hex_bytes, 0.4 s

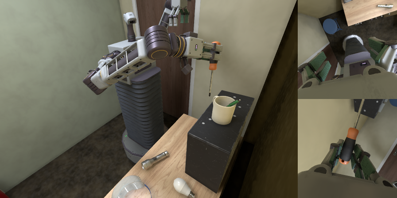R 216 168 527, 87 32 38, -46 26 85, 33. L 170 112 947, 0 100 0, -65 0 -76, 112. Camera 1563, -6 55 83, 99 10 0

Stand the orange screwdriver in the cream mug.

7DC6E0982855710823C9E803801801800800800001
